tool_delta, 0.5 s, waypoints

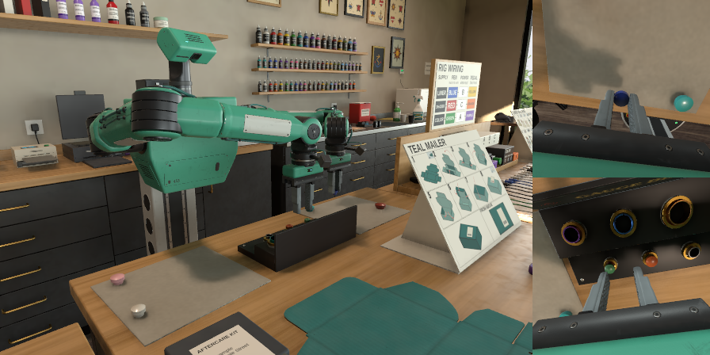R 94 309 922, 0 100 0, -77 0 -64, 35. L 229 333 1180, 0 100 -1, -77 -1 -64, 21. Base. Camera 1250, 0 24 97, 100 2 0

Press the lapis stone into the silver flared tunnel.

R526689488500500500500 L551680480500500500479 B500500500
